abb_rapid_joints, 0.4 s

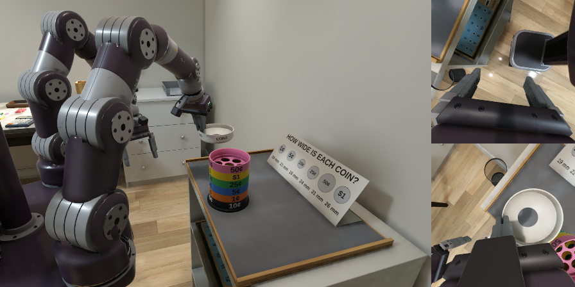R joints -35 20 8 86 -3 42 6, 484 101 191, 35 21 -91, 50 -86 -1, 4. L joints 24 0 19 130 29 41 40, 299 216 68, 3 -34 -94, -100 3 -5, 94. Torso joints 553. Camera 21 -601 486, 55 73 -40, 80 -60 1
T_ROB_R: MoveAbsJ [-35.1,19.9,7.7,85.7,-2.5,42.3,6.3], vmax, fine, tool0;
T_ROB_R: g_MoveTo 3.7;
T_ROB_L: MoveAbsJ [23.9,-0.2,19.0,130.3,29.4,41.2,39.6], vmax, fine, tool0;
T_ROB_L: g_MoveTo 94.0;
Set_torso [552.7];

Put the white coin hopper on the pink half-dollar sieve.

T_ROB_R: MoveAbsJ [-26.5,4.4,9.3,99.7,2.5,42.5,-5.1], vmax, fine, tool0;
T_ROB_R: g_MoveTo 0.0;
T_ROB_L: MoveAbsJ [23.9,-0.2,19.0,130.3,29.4,41.2,39.7], vmax, fine, tool0;
